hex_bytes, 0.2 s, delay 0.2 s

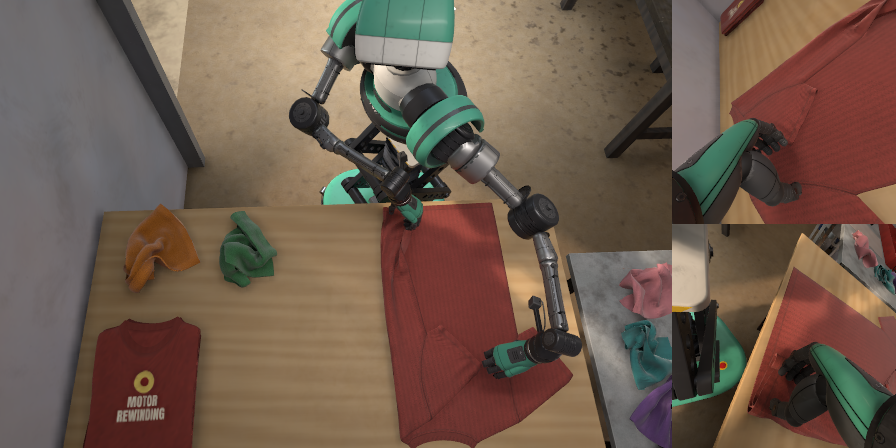R 198 1344 619, -31 95 6, 93 31 -19, 36, tips 15 21 124, 21 72 125, 4 72 125, -12 73 122, -28 75 109. L 442 1285 188, 24 97 5, 95 -25 20, 57, tips 15 -11 125, 21 -83 125, 3 -83 125, -12 -83 122, -28 -85 109. Base. Camera 2176, 0 92 40, 100 0 0

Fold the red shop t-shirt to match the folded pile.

8268447EF7A87F47E57CB7FF7E58008008208008008228008008228007FF81E801800800800800800800670800800800800800800800800800800800800800800800800800800
